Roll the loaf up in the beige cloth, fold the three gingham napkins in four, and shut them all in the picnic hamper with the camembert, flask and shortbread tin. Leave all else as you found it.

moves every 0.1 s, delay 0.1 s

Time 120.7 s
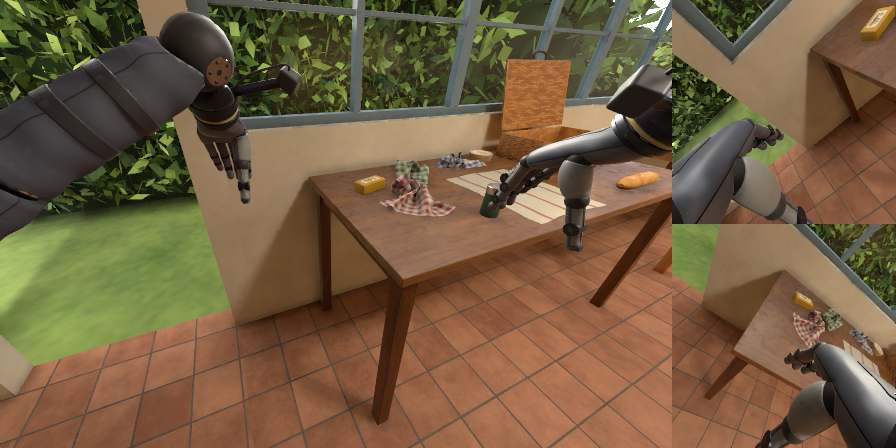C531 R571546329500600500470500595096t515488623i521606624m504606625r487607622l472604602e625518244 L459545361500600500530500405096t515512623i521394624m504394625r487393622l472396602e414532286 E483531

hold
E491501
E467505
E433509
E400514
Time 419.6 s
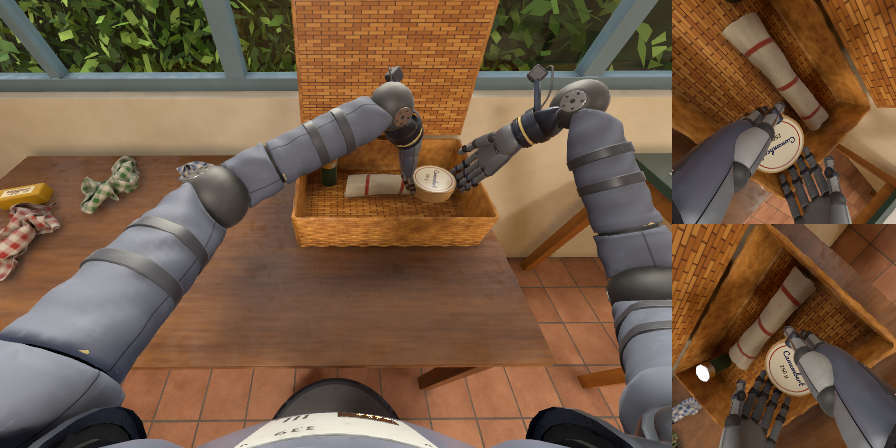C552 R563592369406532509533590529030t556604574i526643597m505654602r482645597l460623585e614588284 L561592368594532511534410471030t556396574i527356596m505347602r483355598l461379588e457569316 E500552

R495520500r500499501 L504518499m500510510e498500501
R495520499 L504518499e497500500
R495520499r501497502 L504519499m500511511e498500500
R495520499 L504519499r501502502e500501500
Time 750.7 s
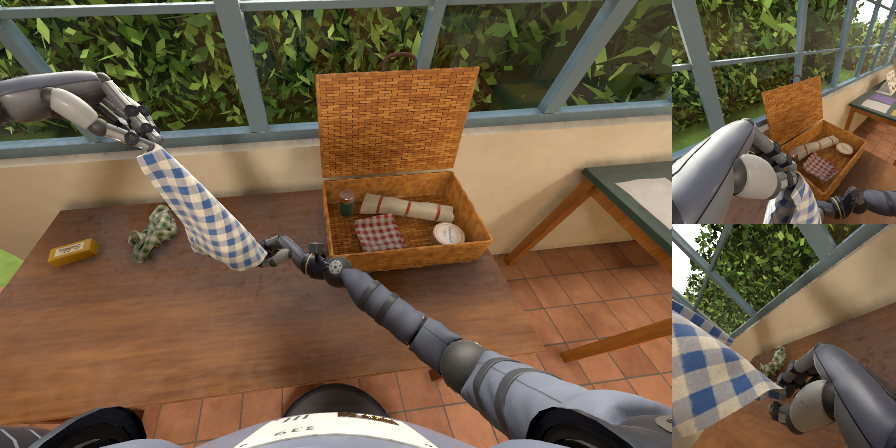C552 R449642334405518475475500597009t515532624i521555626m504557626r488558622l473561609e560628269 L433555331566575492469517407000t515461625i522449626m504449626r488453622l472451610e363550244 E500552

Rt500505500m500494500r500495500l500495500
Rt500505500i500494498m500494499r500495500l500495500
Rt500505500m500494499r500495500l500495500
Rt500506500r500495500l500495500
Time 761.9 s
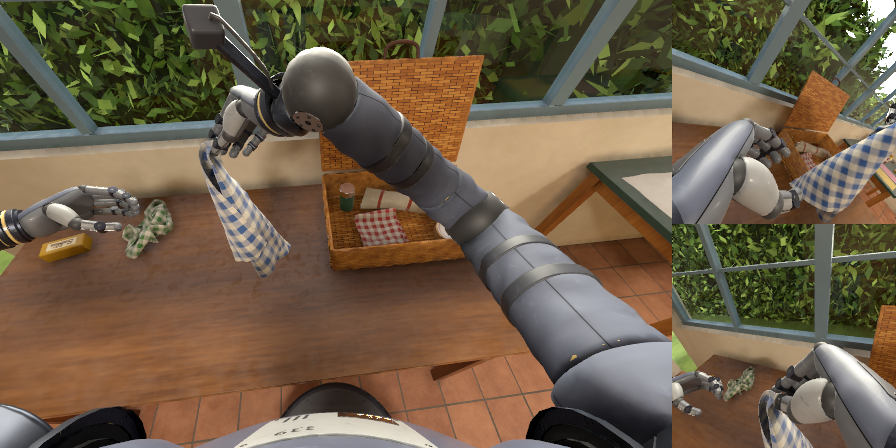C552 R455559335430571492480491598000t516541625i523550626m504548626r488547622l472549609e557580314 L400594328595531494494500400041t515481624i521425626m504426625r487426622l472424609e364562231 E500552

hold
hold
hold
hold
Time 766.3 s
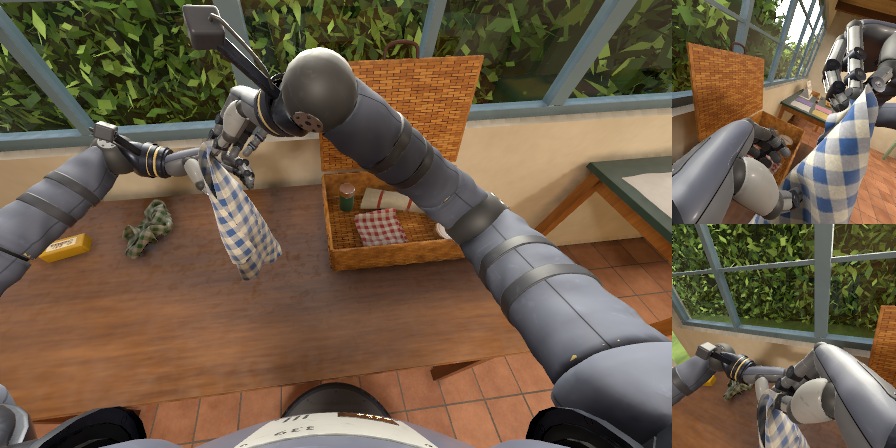C552 R455560334430571492480492598000t516541625i523550626m504548626r488547622l472549609e557580314 L452590342572548451436520425041t515481624i521425626m504426625r487426622l472424609e378582273 E500552

L417559481486467490500e535582428
L426555476486471492500e529559435
L445544476489479494500e521536450
R501499499 L469527481493488497500e513517471
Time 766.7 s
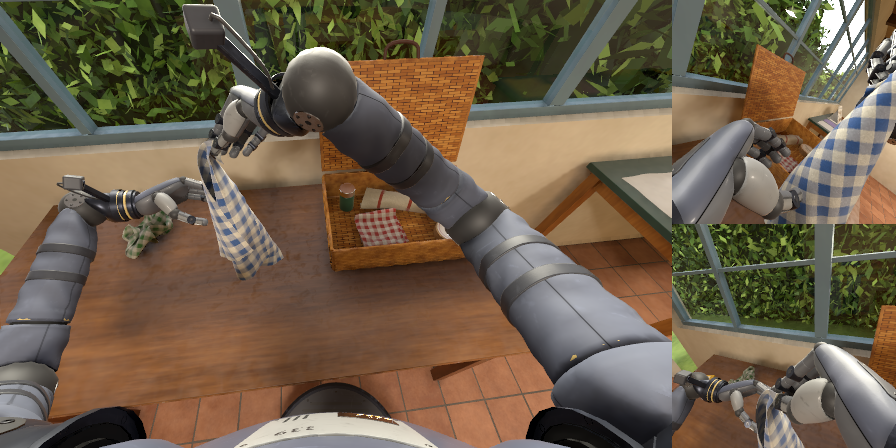C552 R455560335430571492480492598000t516541625i523550626m504548626r488547622l472549609e557580314 L430607338590534473467514407041t515481624i521425626m504426625r487426622l472424609e390611252 E500552

L480519486495492498500e509510480
L480518487495492498500e508509480
L481516486496493499500e507507482
L482514485497494499500e506505484
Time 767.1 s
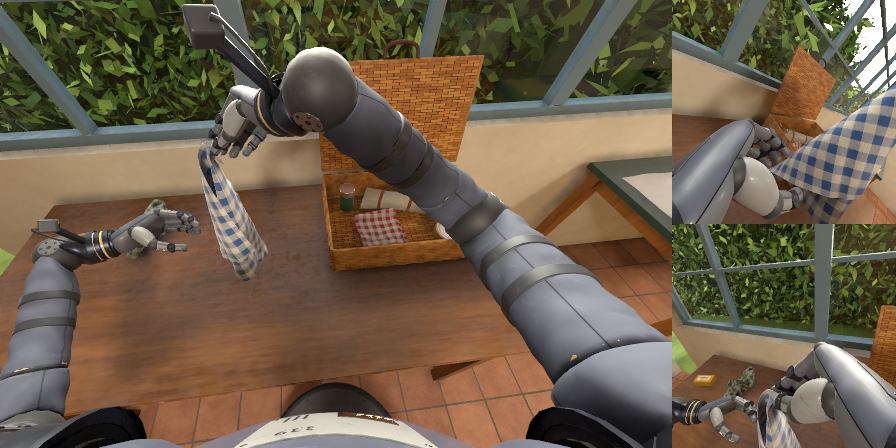C552 R455559334430570492480492598000t516541625i523550626m504548626r488547622l472549609e557580314 L418617331595528486484506402041t515481624i521425626m504426625r487426622l472424609e394617240 E500552

L485512487497495499500e505504486
L489510490497496500500e504503489
L492507492498497500500
L495505495499498500500
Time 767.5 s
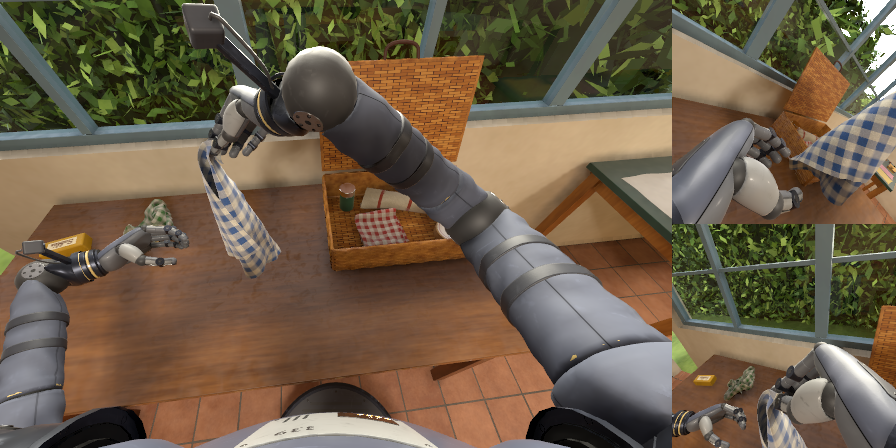C552 R455559335430571492480491598000t516541625i523550626m504548626r488547622l472549609e557580314 L412622326596526492491502400041t515481624i521425626m504426625r487426622l472424609e397619235 E500552

L497503497499499500500
hold
hold
hold
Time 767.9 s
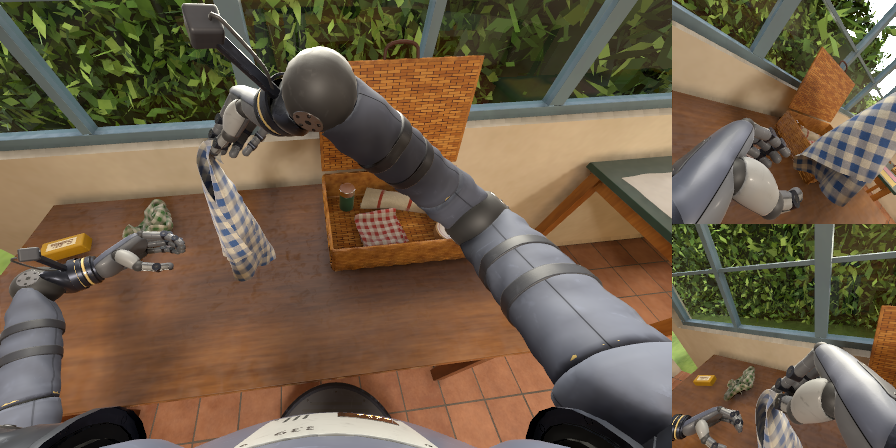C552 R455559334430571492480491598000t516541625i523550626m504548626r488547622l472549609e557580314 L410624324596526494494500400041t515481624i521425626m504426625r487426622l472424609e397619233 E500552

hold
hold
hold
hold
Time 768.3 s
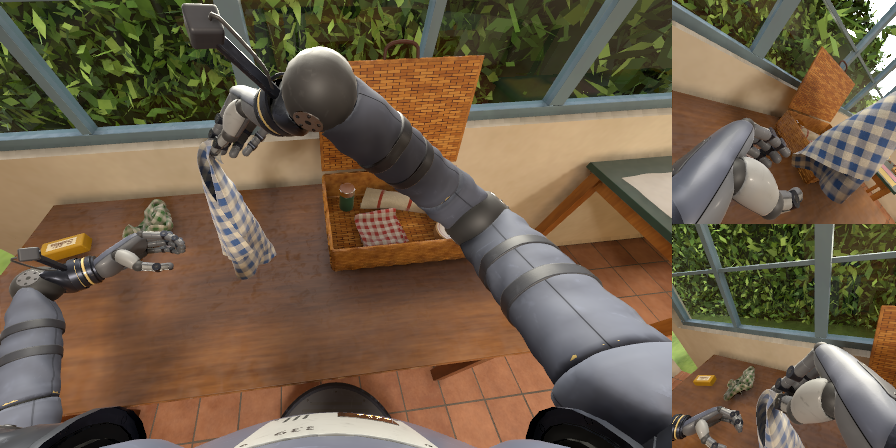C552 R455559334430571492480491598000t516541625i523550626m504548626r488547622l472549609e557580314 L410624324596526494494500400041t515481624i521425626m504426625r487426622l472424609e397619233 E500552

hold
hold
hold
hold
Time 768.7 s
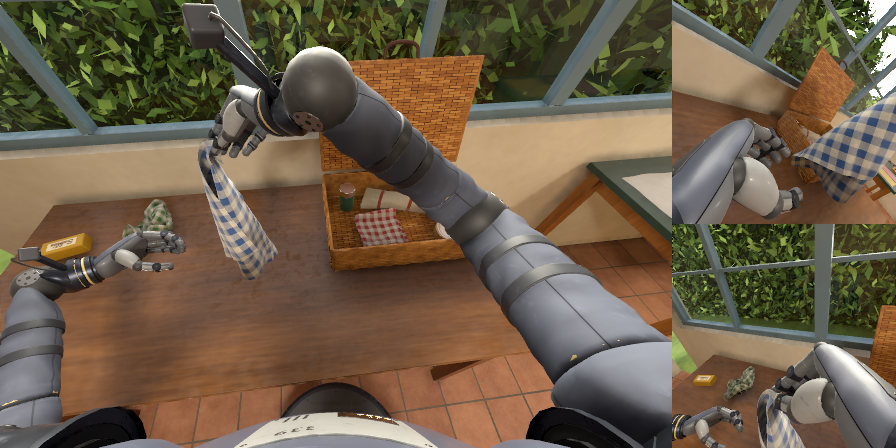C552 R455559334430571492480491598000t516541625i523550626m504548626r488547622l472549609e557580314 L410624324596526494494500400041t515481624i521425626m504426625r487426622l472424609e397619233 E500552

hold
hold
hold
hold
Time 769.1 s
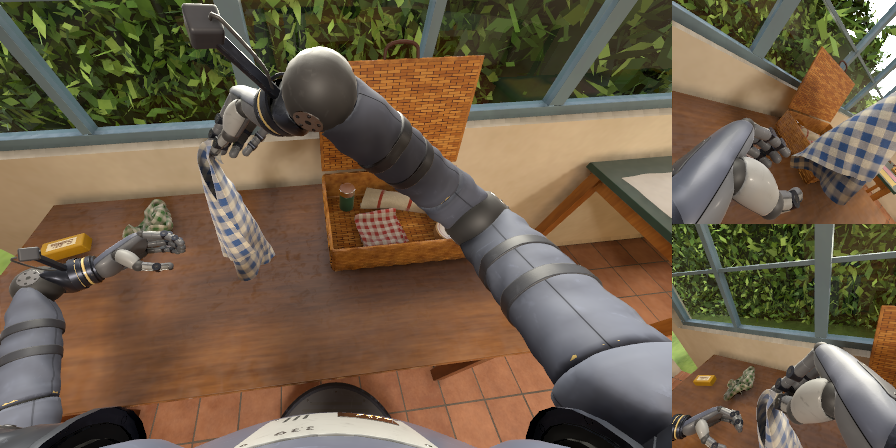C552 R455559334430571492480491598000t516541625i523550626m504548626r488547622l472549609e557580314 L410624324596526494494500400041t515481624i521425626m504426625r487426622l472424609e397619233 E500552

hold
hold
hold
hold
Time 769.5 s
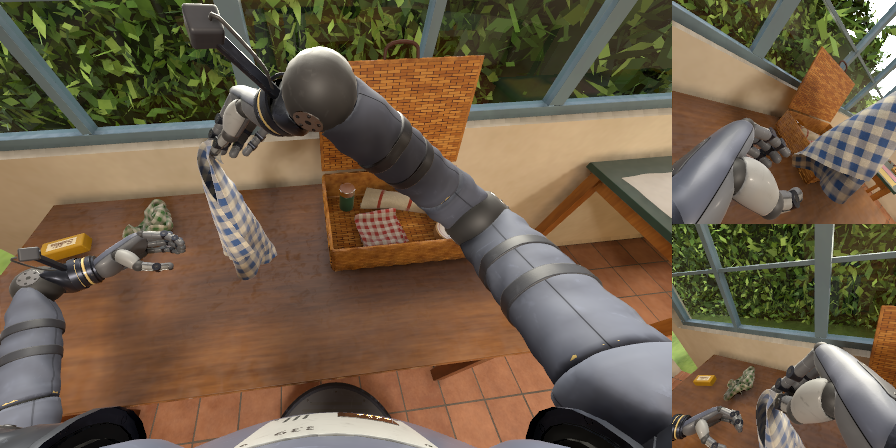C552 R455559334430571492480491598000t516541625i523550626m504548626r488547622l472549609e557580314 L410624324596526494494500400041t515481624i521425626m504426625r487426622l472424609e397619233 E500552

hold
R501500500500501500500
R501501500500502499500
R502503500499504497500
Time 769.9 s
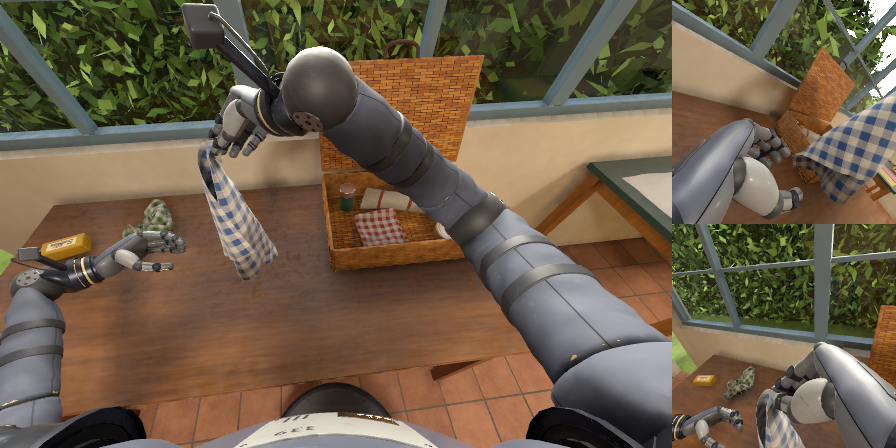C552 R455559335430571492480491598000t516541625i523550626m504548626r488547622l472549609e557580314 L410624324596526494494500400041t515481624i521425626m504426625r487426622l472424609e397619233 E500552

R503504500499506495500
R503504500498507493500
R503505500498508492500
R504505501498509493500e498481506
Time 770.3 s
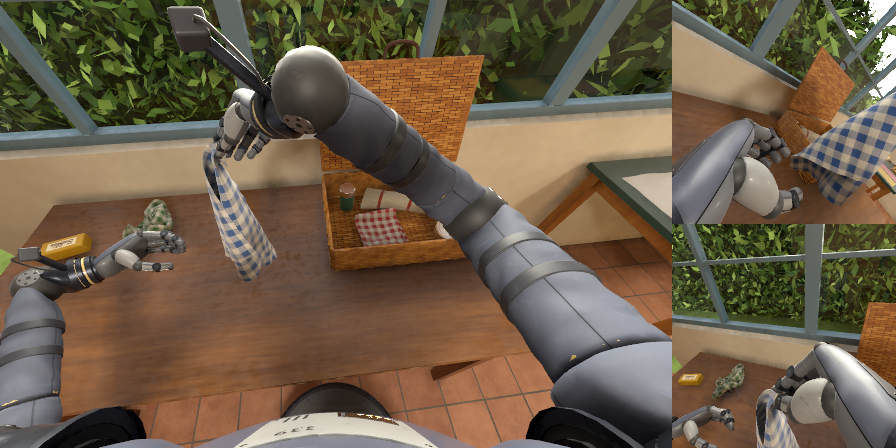C552 R457561335434575496488494599000t516541625i523550626m504548626r488547622l472549609e555577315 L410624324596526494494500400041t515481624i521425626m504426625r487426622l472424609e397619233 E500552

R504505501498509493500e502475507
R505505502498508493500e501472506
R504505501497508492500e500472505
R504505501497509492500e498472504
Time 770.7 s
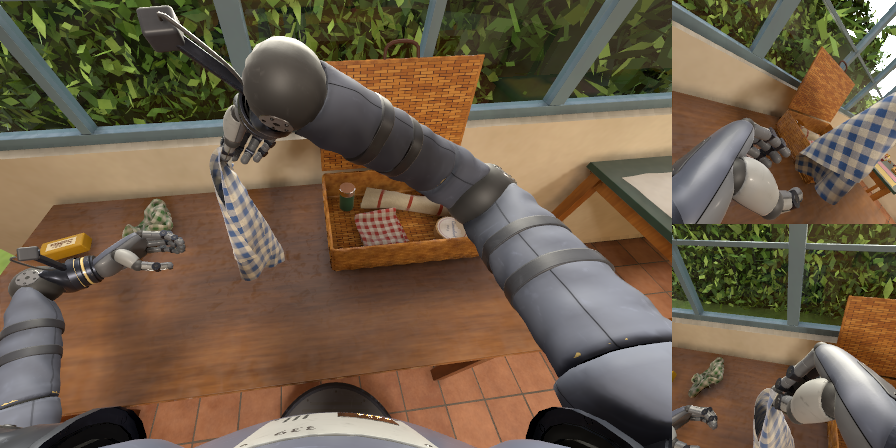C552 R458563335441581501499498600000t516541625i523550626m504548626r488547622l472549609e555568317 L410623324596526494494500400041t515481624i521425626m504426625r487426622l472424609e397619233 E500552

R503505501498509493500e497473503
R503506501498508493500e497474502
R504505501498508492500e495474501 Le501503500
R504505501498508492500e494474500
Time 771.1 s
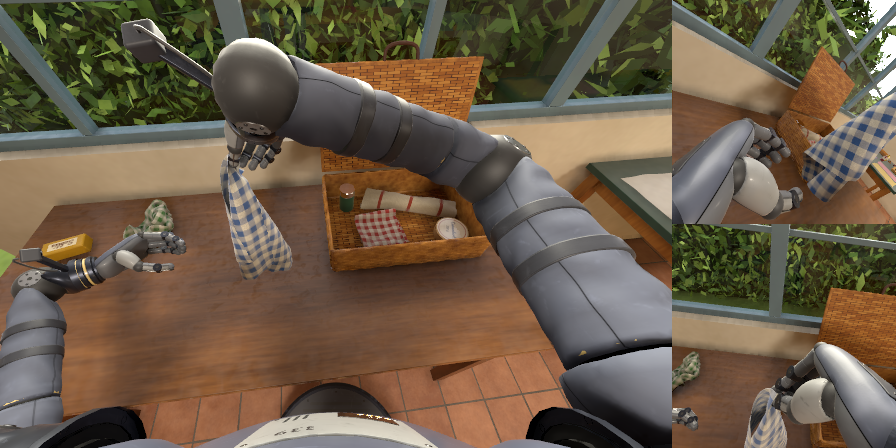C552 R460568336452588506513501599000t516541625i523550626m504548626r488547622l472549609e554557318 L410625324596526494494500400041t515481624i521425626m504426625r487426622l472424609e397619233 E500552

R504505501498509493500e493475499 Le500503500
R503505501498509493500e492475498
R504506501497508492500e491477497
R503503502497508492500e490475497
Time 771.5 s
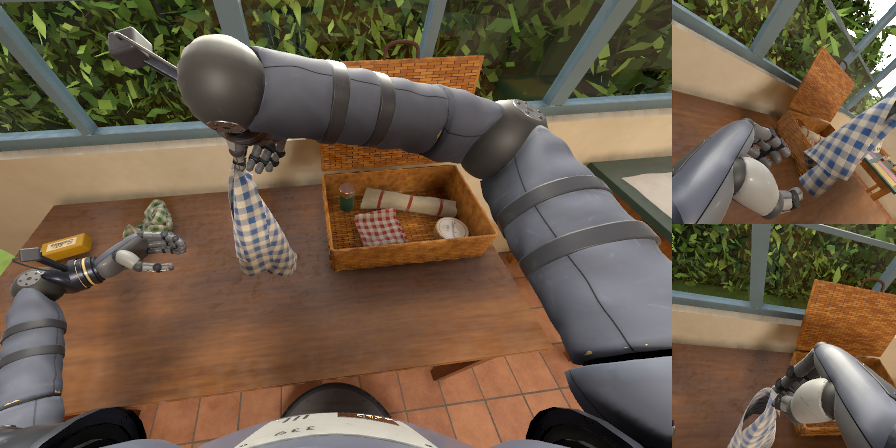C552 R462569337463593508526502597000t516541625i523551626m504547626r488547622l472549609e551545318 L410623324596526494494500400041t515481624i521425626m504426625r487426622l472424609e397619233 E500552

R504505501498509493500e489477496
R504506501498509493500e489479495
R504506501498508493500e488480494
R503505501498507493500e488480494
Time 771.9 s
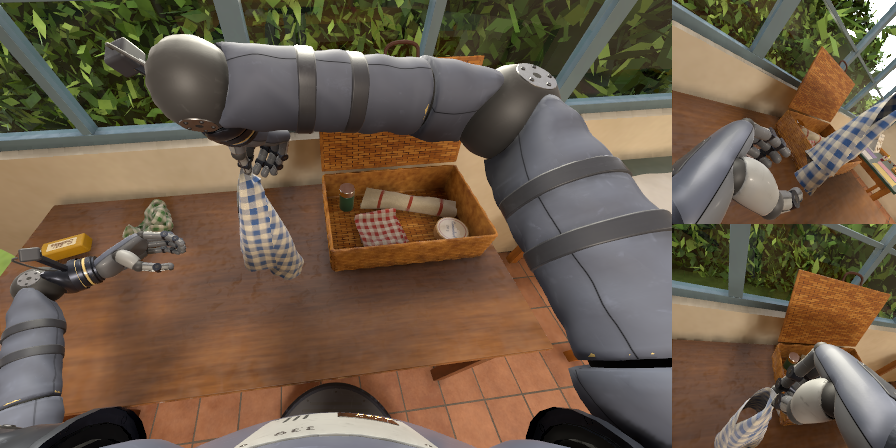C552 R464572338475596509538501592000t516541625i523551626m504547626r488547622l472549609e547536317 L410624324596526494494500400041t515481624i521425626m504426625r487426622l472424609e397619233 E500552

R503505501498507494500i497488495e488482493
R502503501499505496500e491486494
R501501501499503498500
Re498495498
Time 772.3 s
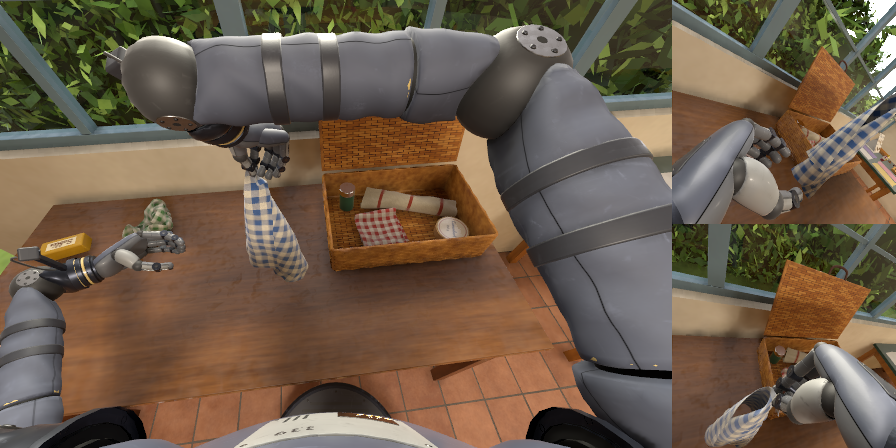C552 R466574338484598509547500588000t516541625i522551626m504547625r488547622l472549609e543528314 L410623324596526494494500400041t515481624i521425626m504426625r487426622l472424609e397619233 E500552

hold
hold
hold
hold
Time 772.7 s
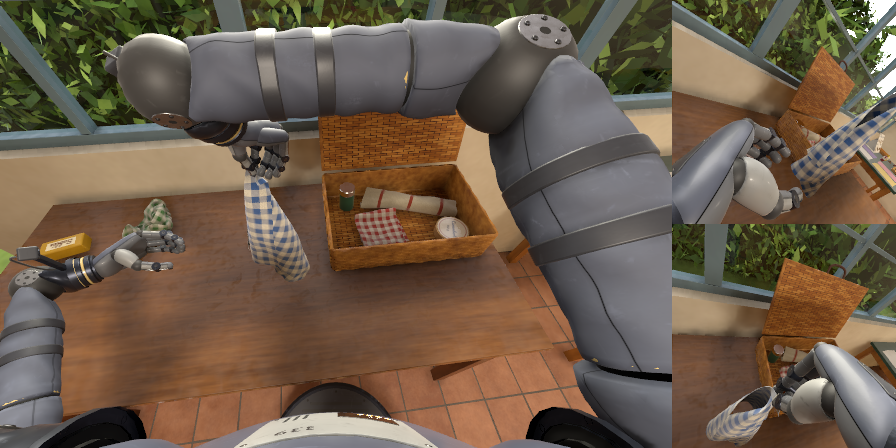C552 R466574338484598508548500588000t516541624i521552626m504547625r488547622l472549609e542527313 L410623324596526494494500400041t515481624i521425626m504426625r487426622l472424609e397619233 E500552

hold
hold
hold
hold
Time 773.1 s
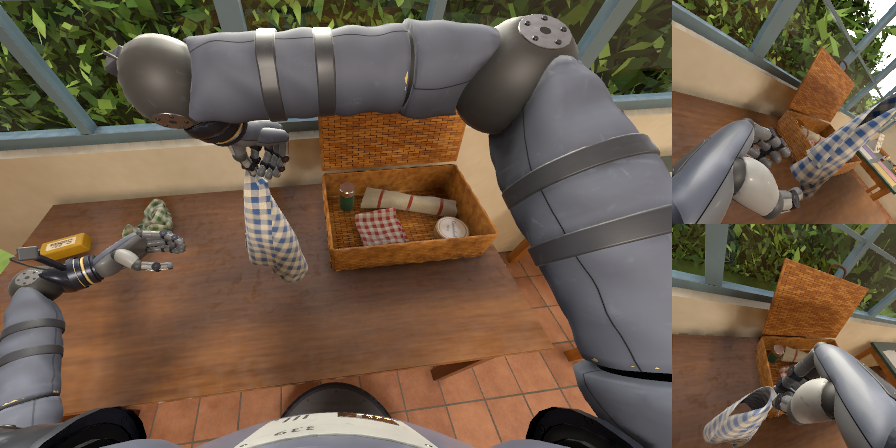C552 R466574338484598508548500588000t516541624i521552626m504547625r488547622l472549609e542527313 L410623324596526494494500400041t515481624i521425626m504426625r487426622l472424609e397619233 E500552

hold
hold
hold
hold
